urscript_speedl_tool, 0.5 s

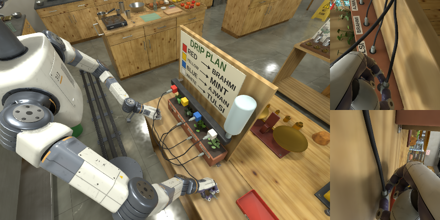R 199 882 159, 55 64 -53, 70 0 72, 2, tips 18 34 106, 18 58 108, 7 44 67, -10 40 59, -21 40 53. L -87 828 649, 52 64 56, -73 0 68, 3, tips 18 -33 106, 18 -58 108, 7 -46 63, -10 -44 55, -22 -42 51. Base. Camera 885, -4 77 64, 100 5 0

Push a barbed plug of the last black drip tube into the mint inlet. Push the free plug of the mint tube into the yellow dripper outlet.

speedl(in_tool([-0.021, -0.011, -0.043, -0.01, 0.00, -0.01]), a=5) # right
rq_move(255) # right
set_thumb([0.000, -0.003, 0.002]) # right
set_index([0.001, 0.002, 0.002]) # right
set_middle([0.000, 0.002, -0.006]) # right
set_ring([-0.002, 0.002, -0.003]) # right
set_little([-0.001, 0.002, -0.003]) # right
speedl(in_tool([0.000, 0.000, 0.000, 0.00, 0.00, 0.00]), a=5) # left
rq_move(255) # left
set_thumb([0.000, 0.000, 0.000]) # left
set_index([0.000, 0.000, 0.000]) # left
set_middle([0.000, 0.000, 0.000]) # left
set_ring([0.000, 0.000, 0.000]) # left
set_little([0.000, 0.000, 0.000]) # left
set_base([0.000, 0.000, 0.000])
